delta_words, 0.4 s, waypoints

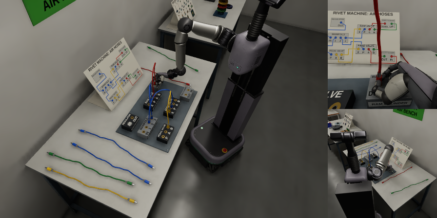R -20 1067 1152, -56 67 -48, -68 -4 74, 2, tips 20 28 90, 16 49 92, 5 38 52, -8 37 47. Base. Camera 1118, 3 76 65, 100 -4 0

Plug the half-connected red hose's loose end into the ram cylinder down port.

R right 2 up 2 ccw 1 tipright 1 open 2t500498500i500501500m500500500r500500500 B500500500
